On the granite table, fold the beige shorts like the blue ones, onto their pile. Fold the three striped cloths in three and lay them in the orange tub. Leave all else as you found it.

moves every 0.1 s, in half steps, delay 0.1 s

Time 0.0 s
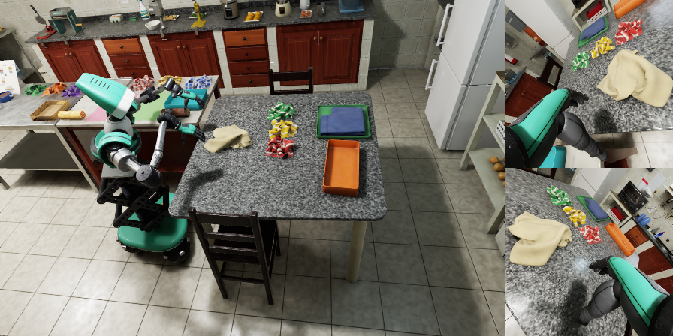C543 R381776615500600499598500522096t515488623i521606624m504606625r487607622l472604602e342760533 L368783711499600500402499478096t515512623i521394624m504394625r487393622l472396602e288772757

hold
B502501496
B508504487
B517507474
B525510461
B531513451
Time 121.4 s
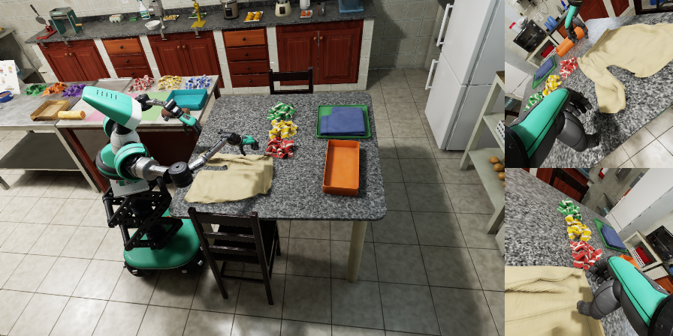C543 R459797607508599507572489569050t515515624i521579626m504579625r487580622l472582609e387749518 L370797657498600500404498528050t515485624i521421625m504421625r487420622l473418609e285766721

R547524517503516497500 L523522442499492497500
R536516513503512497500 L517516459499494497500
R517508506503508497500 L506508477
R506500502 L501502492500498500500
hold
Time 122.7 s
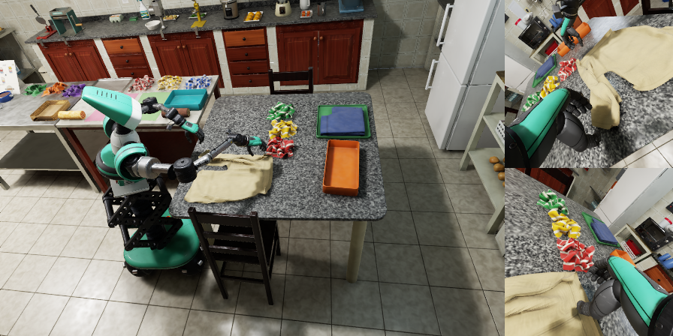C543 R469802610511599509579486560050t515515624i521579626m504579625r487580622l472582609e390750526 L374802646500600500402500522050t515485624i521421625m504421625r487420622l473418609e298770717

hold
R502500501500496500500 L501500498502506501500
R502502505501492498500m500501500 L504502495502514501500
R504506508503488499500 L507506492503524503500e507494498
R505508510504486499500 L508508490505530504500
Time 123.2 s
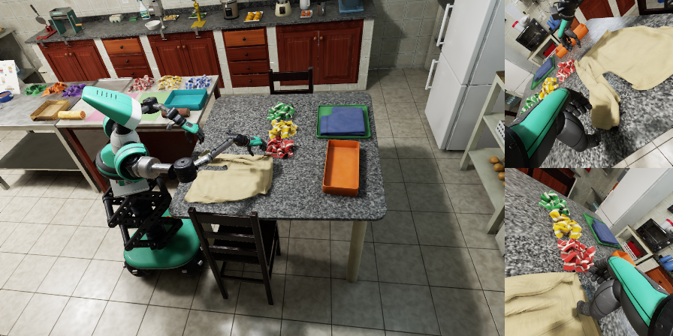C543 R469802611511599509578486561050t515515624i521579626m504579625r487580622l472582609e391751527 L374802646500600501403499525050t515485624i521421625m504421625r487420622l473418609e298770716

R505510510505484498500 L508506488505532504500
R505508510505484498500t500499500i500501500l500501500 L508506488505532504500t500501500i500499500m500499500r500499500l500499500
R505508510503484497500 L508506488505532504500
R505508510503484497500 L507508487505532504500
R505510510505484498500 L507508487505532504500
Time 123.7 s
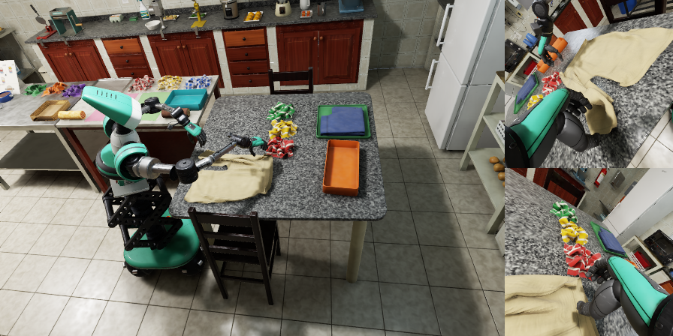C543 R471804614512598514568482571051t515514624i521580626m504580625r487580622l472582609e391754529 L377804643497600506415494552051t515486624i521420625m504420625r487420622l473418609e302770715

R507508511505484498500r500501500 L508508488505532504500
R505508510505484498500 L508508488505530504500
R504508512505484498500 L507508487505530504500
R505508510505484498500 L507506487505532504500
R505508510505484498500t500499500m500501500l500501500 L508506488506532502500i500499500r500499500
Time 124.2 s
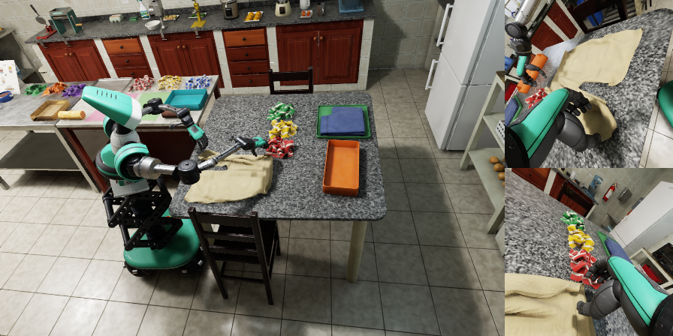C543 R472807617512597520556477579051t515514624i521580626m504580625r487581622l472582609e392759531 L379806640496599511433489573051t515486624i521420625m504420625r487420622l473417609e308770712

R505508510503484497500 L508508488506532502500
R507508511503484497500 L508508488507532505500
R507508511505484498500 L508506488507532505500e528492482
R505510510505484498500i500501500r500501500 L508506488505532504500t500501500m500499500l500499500
R505508510505484498500 L507508487505532504500
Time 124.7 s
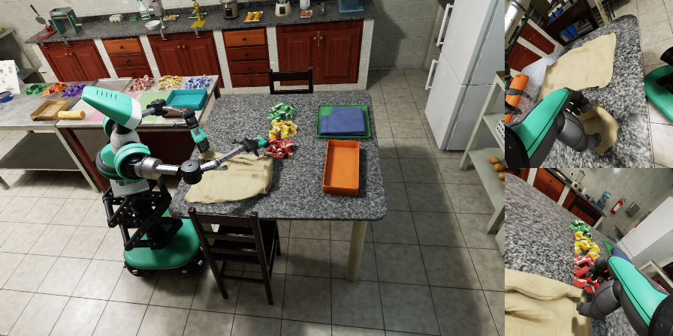C543 R474809620511596525544473586052t515513624i521580626m504581625r487581622l472583609e393764537 L381808637497598518457483589052t515486624i521419625m504420625r487419622l473417609e314770707

R507508511505484498500 L507508487505532504500
R507508511503484497500 L506508489505532504500
R505508510503484497500 L507508487505530504500
R505508510505484498500 L507508487505530504500
R505508510505484498500 L507506487505530504500
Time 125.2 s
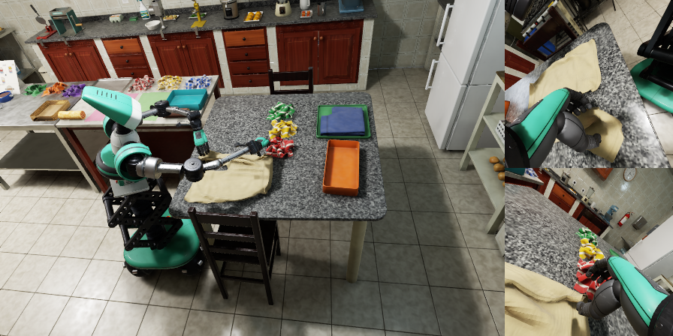C543 R475811622509595530530469590053t515513624i521581626m504581625r487581622l472583609e394767545 L383811634499597522485478596053t514487624i521419625m504419625r487419622l473416609e321770701

R505506510503488497500 L507504492505526504500
R504504508503492499500 L504504495504520501500
L501502496
R499500502500498500500
L500498500500500500500
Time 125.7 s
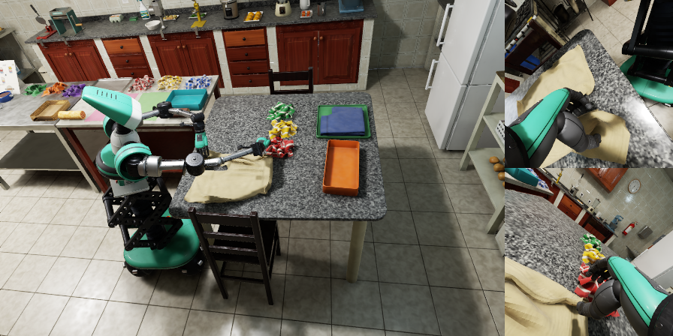C543 R477813625507594533521466592053t515513624i521581626m504581625r487581622l472583609e394768556 L384812632501597526505474597053t514487624i521419625m504419625r487419622l473416609e326770696

hold
L498500499t501502500i500498500m500499500r500498500l500499500
R497502497 L495504502497500501500
R496504492 L489508507494500500500t500502500i500498500m500498500r500498500l500498500
R495510490 L483512511487500500500t500503500i500497500m500497500r500497500l500497500
